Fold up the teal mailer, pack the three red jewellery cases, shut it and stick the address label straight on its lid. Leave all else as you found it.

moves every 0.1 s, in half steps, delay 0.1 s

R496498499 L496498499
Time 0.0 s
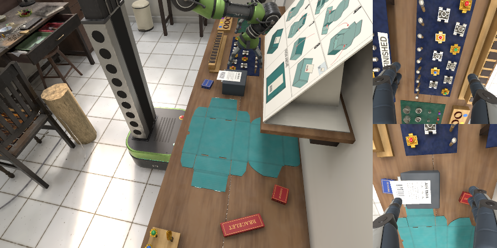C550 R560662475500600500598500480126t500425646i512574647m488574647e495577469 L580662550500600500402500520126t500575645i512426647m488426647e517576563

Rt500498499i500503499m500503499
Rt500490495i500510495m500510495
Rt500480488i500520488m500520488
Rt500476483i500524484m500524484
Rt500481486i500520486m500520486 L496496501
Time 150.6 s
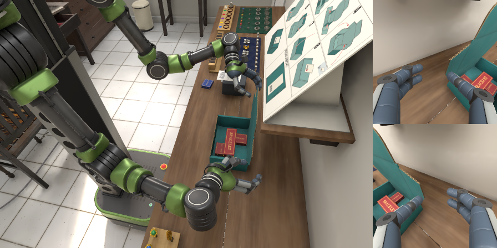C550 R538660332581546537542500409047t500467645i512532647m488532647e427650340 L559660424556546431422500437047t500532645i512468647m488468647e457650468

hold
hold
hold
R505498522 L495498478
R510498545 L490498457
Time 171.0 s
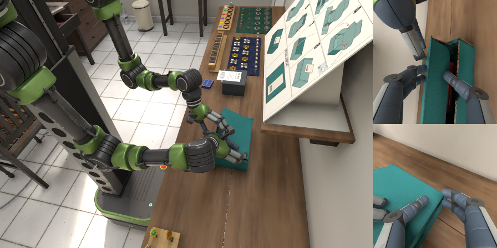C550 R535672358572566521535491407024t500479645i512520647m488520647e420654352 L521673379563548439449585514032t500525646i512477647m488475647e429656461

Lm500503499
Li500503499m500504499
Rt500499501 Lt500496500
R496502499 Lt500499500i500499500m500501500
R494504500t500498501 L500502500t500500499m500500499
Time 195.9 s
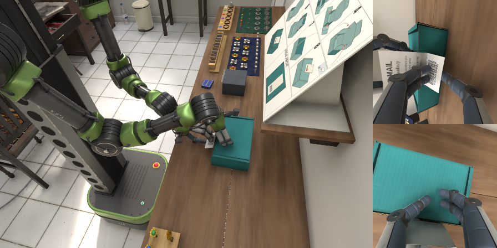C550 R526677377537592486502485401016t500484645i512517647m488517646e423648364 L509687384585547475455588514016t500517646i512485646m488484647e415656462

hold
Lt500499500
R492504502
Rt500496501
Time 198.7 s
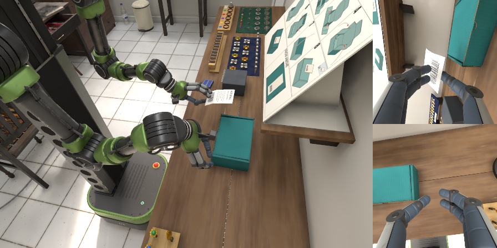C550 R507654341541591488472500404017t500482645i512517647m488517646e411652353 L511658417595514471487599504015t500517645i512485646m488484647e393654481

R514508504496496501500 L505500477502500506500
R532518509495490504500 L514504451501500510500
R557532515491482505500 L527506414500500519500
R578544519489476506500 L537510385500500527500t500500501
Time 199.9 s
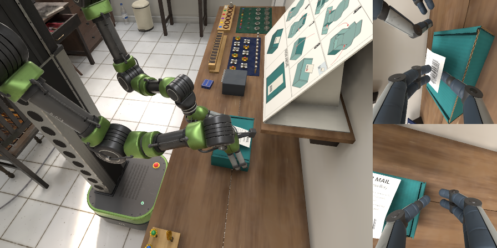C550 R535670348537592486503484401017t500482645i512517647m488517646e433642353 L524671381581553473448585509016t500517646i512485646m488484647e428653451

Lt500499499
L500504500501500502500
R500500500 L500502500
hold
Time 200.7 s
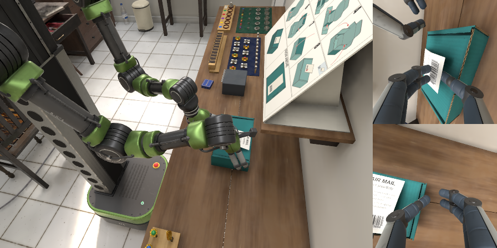C550 R535670348537592486503484401017t500482645i512517647m488517646e434642353 L524674381579556473444583509015t500517645i512485646m488484647e429653450

hold
R507498523 Lt500500501
R518498551
R534498588501500502500 L499498503
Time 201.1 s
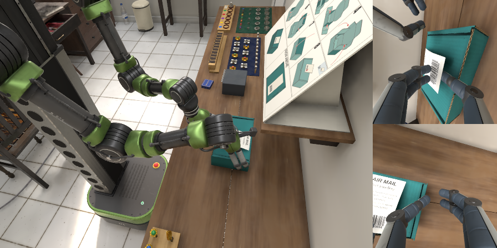C550 R536670349537592486503484401017t500482645i512517647m488517646e434642353 L524674380579556473444583509016t500517646i512485646m488484647e429653450

R546500616
R551512625
R546528616501500502500
R530534581
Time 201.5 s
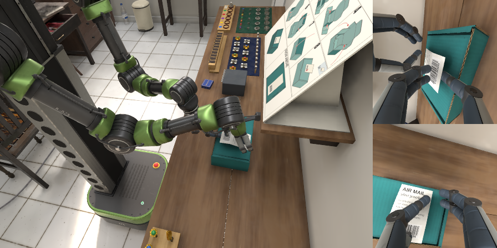C550 R543671367536592486503484401017t500482645i512517647m488517646e439639359 L524674381579556473444583509016t500517646i512485646m488484647e429653450

R514530544 Lt500500499
R503524516
R497518503
R494510500503500501500
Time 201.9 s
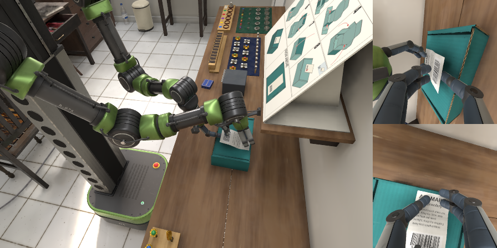C550 R546676374535593487503485401017t500483645i512517647m488517646e442636363 L524674381579556473444583509015t500517645i512485646m488484647e429653450

R490510501501500504500
R482508502502500508500t500498501
R474508504502500512500
R470508505502500514500m500499500
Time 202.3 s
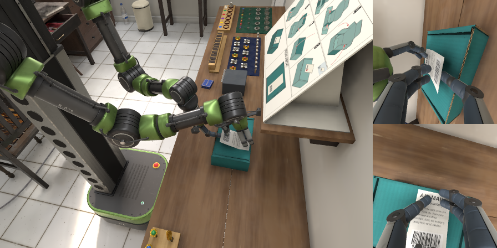C550 R545677375534593488503486401015t500485645i512517647m488517646e442637363 L524674381579556473444583509015t500517645i512485646m488484647e429653450

R468508506503500516500t500496501
R468508506505500515500t500496502
R470508505505500515500t500495502 Lt500500501
R472508505504500513500t500495502
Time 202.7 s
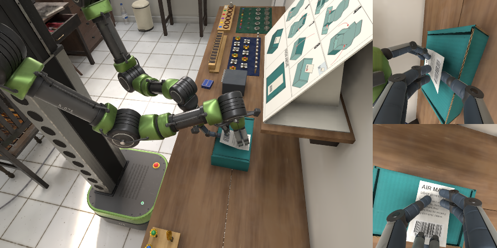C550 R541677376527596490504488401015t500484645i512517647m488516646e442637363 L524674381578556473444583509015t500517645i512485646m488484647e429653450

R477508505
R484508503501500508500t500494502
R488508502
Rt500493502
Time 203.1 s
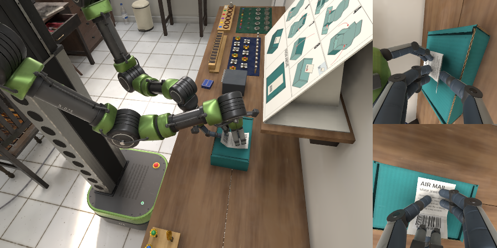C550 R538677377522597491505490401015t500484645i512517647m488516646e441637363 L524674381579556473444583509015t500517646i512485646m488484647e429653450

hold
Lt500501500
Rt500492503
L498500501
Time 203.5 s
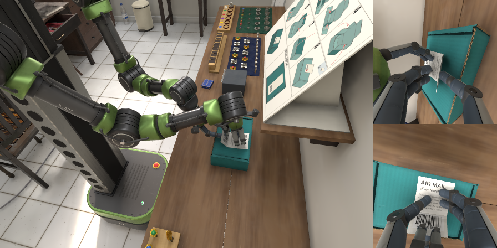C550 R538677377521597491505490401015t500484645i512517647m488516646e442636363 L524674381579556473444583509015t500517646i512485646m488484647e429653450

Rt500491503 L496500501
L492500502
R494508502 L489498504t500500499
Rt500491503 L485498505
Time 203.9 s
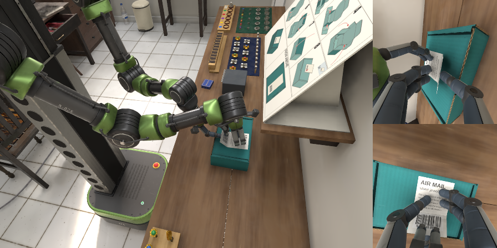C550 R538677376521597491505490401015t500484645i512517647m488516646e442636363 L523674381579556474444583509016t500518646i512485646m488484647e429653451

Rt500491503 L482496504
L480496504
Rt500491502 L478494503t500497499
L480496502t500496499
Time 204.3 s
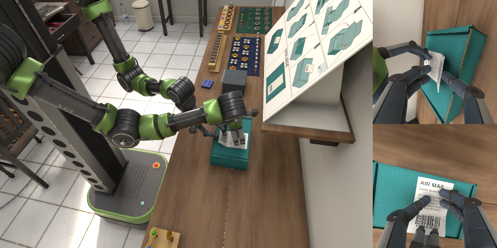C550 R537677377521597492505490401016t500483646i512517647m488516646e442637363 L522674382579556474444583509018t500520646i512485646m488484647e428653452

Rt500491502 Lt500495498
hold
L492494501t500495498
Rt500492503
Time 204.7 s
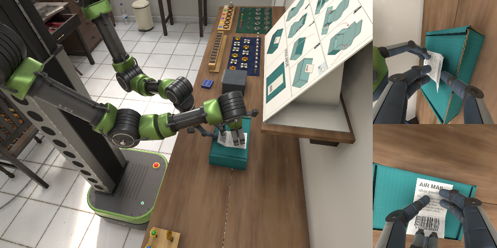C550 R537677377520598492505490401017t500482645i512517647m488516646e442636363 L520674382579556474445583509017t500518646i512485646m488484647e427654452

hold
Lt500496498
R500510500
R500512500 L494496500
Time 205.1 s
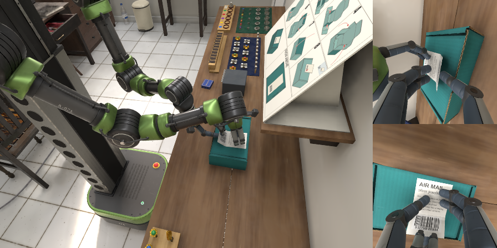C550 R537677377521598492505490401017t500482646i512517647m488516646e442636363 L520674382579556474445583509015t500517645i512485646m488484647e426654452

L486496502
Rt500493502 L478496505
L473496507
L471498509t500500501
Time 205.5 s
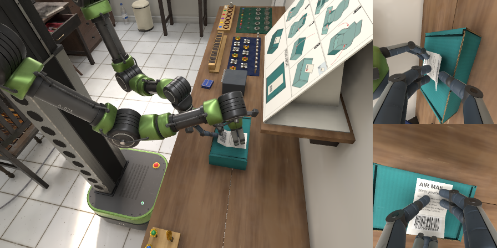C550 R537677377521598492505491401017t500482646i512517647m488516646e442636363 L518674382579556473444583509013t500515644i512485646m488484647e426654453

L483500506t500502501
Lt500503501
Rt500493503
hold
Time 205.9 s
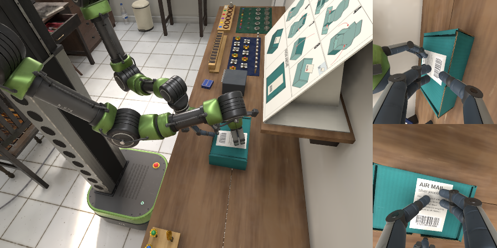C550 R537677377521597492505491401017t500482645i512517647m488516646e442636363 L515674383579556473444583509015t500517645i512485646m488484647e424655455

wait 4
L501500502
hold
hold
Rt500493502 L477504505
L454510513501500497500
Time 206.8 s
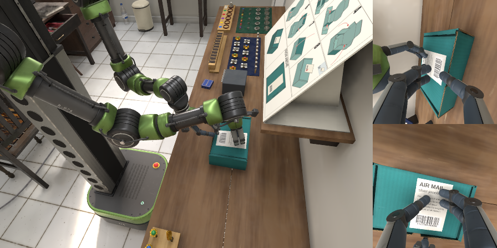C550 R537677377521597492505491401017t500482646i512517647m488516646e442636363 L515674383579556473444583509016t500517645i512485646m488484647e424655455

L446530515502498493500
L454550515505498488500
L470568510505496484500
L483572506507496481500
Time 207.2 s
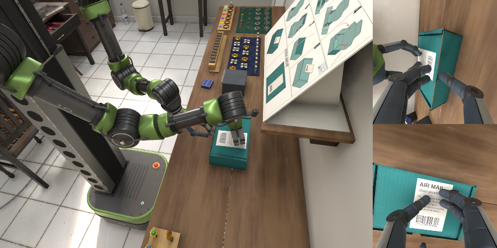C550 R537677377521597492505491401017t500482646i512517647m488516646e442636363 L508677385580554475447584510016t500517645i512485646m488484647e418656460

L500556500506498486500
R496512499497500499500 L516534497503498491500
R488512502497500497500 L520514496
R477512507496500495500
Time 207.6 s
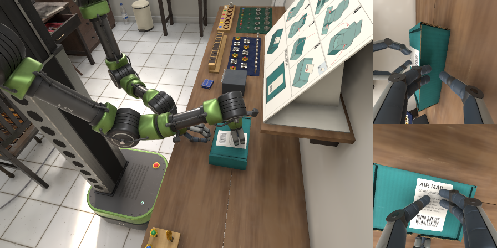C550 R537677377521597492505490401017t500482646i512517647m488516646e442636363 L507687385585547478454588512016t500517645i512485646m488484647e415656463

R460512513497498490500
R443512518496498489500
R431510520495498485500 Lm500499500
R428510523493498485500t500491502 Li500499501
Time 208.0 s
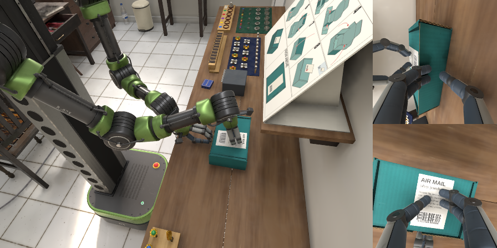C550 R534677378526596491505489401016t500484645i512517647m488516646e436641363 L509688385586547478455588511015t500517645i512485646m488485646e415656462

R428508525493496485500 Lm500498500
R438506524493496485500 Lm500498501
R488494516t500490503 Li500498501
R546484506
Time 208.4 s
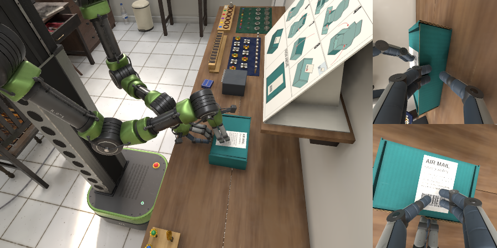C550 R523677382535593488505485401016t500483645i512517647m488516646e422648365 L509687385586547478455588511015t500517645i512485646m488485646e415656462

R594482493499500498500
R617486485t500498500 Li500499500
R599500483t500505498
R572510487t500507498
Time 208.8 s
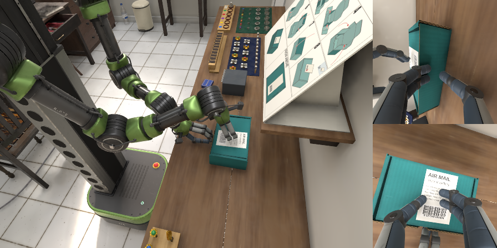C550 R534675381537592487505484401024t500475648i512517647m488516646e431644365 L509688385586547478455588511016t500517645i512484647m488484647e415656462

R528514495
R490508503t500504499
R457508510 Lm500501500
R433508515
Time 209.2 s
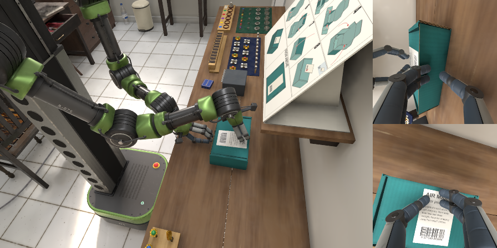C550 R542676380537592488505485401017t500482645i512517647m488516646e438639365 L509687385586547478455588511017t500517645i512484647m488483647e415656462

R418508518
R410508521
R411508522t500498501
R419506517t500497502
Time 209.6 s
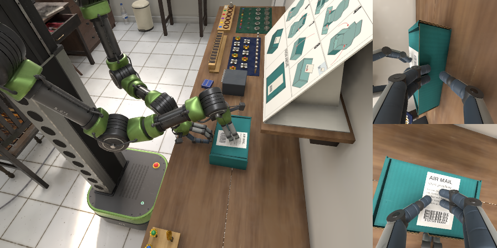C550 R532677383538592488505485401014t500485644i512517647m488516646e428645366 L509688385586547478455588511016t500517645i512484647m488484647e415656462

R465494488
R518482458t500496502
R572480443t500496501
R602484444t500499500
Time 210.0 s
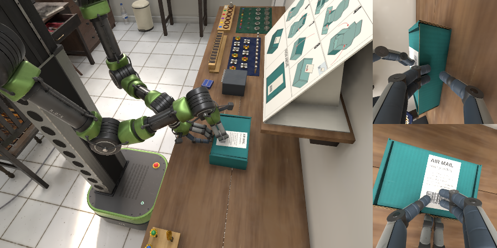C550 R525676382538592487505484401017t500482646i512517647m488516646e422648365 L509687385586547478455588511016t500517645i512484647m488484647e415656462

R596500459t500501499
R573512472
R530514488
R492508501
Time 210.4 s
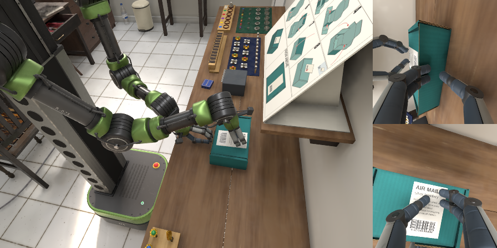C550 R540676375537592487505485401017t500482646i512517647m488516646e436641363 L509688385586547478455588511016t500517645i512484647m488484647e415656462

R455508510
R432508518
R419508522t500498501
R412508522
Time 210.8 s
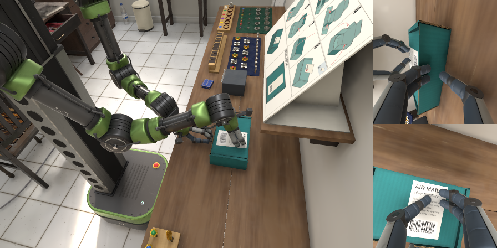C550 R537677375538592488505485401015t500484645i512517647m488516646e432643363 L509688385586547478455588511016t500517645i512484647m488484647e415656462

R411508522t500496502
R414508521
R436506516
R461506508t500495502
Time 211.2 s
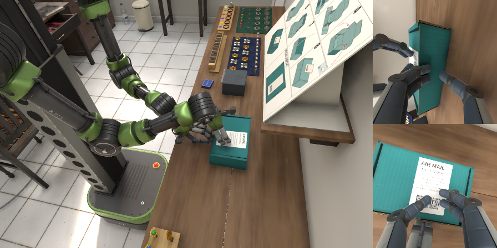C550 R524677379538592488505485401015t500485645i512517647m488516646e421649364 L509688385586547478455588511016t500517645i512484647m488485647e415656462

hold
hold
Rt500495501
hold
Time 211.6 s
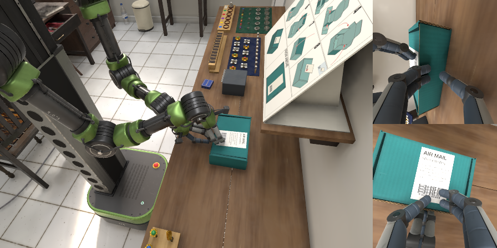C550 R519677380538592488505485401015t500484645i512517647m488516646e417650364 L509687385586547478455588511016t500517645i512484647m488485647e415656462

R494492502t500494501 L487498504m500499499
R494468502 L466498511
R490440482502504499500t500495502 L455482531498500494500
R482418449505512496500t500501500 L463454560497500484500
R469416411509520495500t500504499 L483428585494500475500m500500501
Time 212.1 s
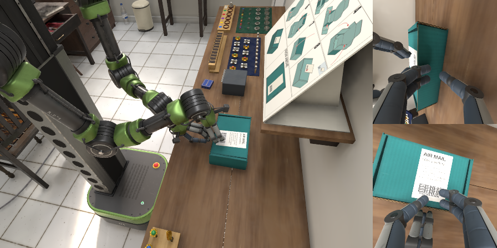C550 R519674379537592488505485401021t500478646i512517647m488516646e418650364 L505687387586546478455589511016t500517645i512484647m488484646e413657465

R462428382513526494500 L505410599492500469500
R458440364515530493500 L519400605491500465500
R458448356517532493500 L525398605491500465500
R459454366514530491500 L525406597493500466500
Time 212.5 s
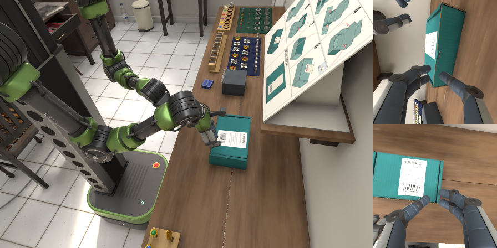C550 R514661363539591489492491401017t500482645i512517647m488516646e416651359 L505674401592532476469595508016t500517645i512484647m488484647e403656476

R464462388511526494500 L522422581495498472500
R475472422507518496500 L515444558495498478500
R486484456 L507468534
hold
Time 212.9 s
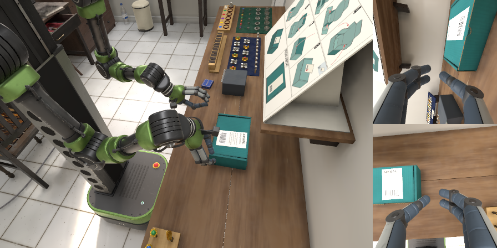C550 R508655343541591490477499403017t500482645i512517647m488516646e413652353 L509660415595516475484599504016t500517645i512484647m488484647e394655482

hold
hold
L498498501
hold
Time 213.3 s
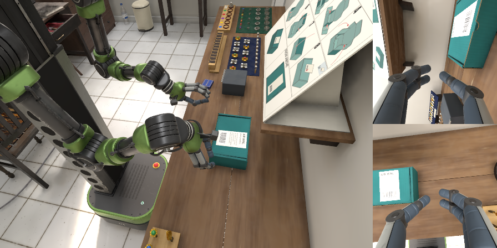C550 R508654341541591489475500403017t500482645i512517647m488516646e413652352 L509658417596514475487599503016t500517645i512484647m488484647e393654483

hold
hold
hold
hold
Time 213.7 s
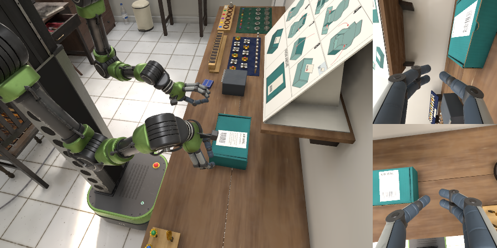C550 R508654341541591489475500403017t500482645i512517647m488516646e413652352 L509658417596514475487599503016t500517645i512484647m488484647e393654483

hold
hold
hold
hold
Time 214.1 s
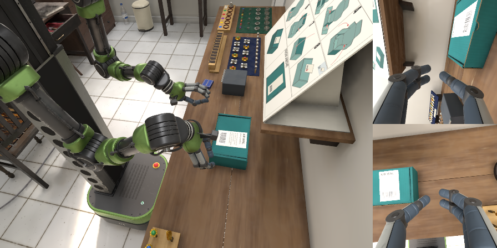C550 R508654341541591489475500403017t500482645i512517647m488516646e413652352 L509658417596514475487599503016t500517645i512484647m488484647e393654483

done
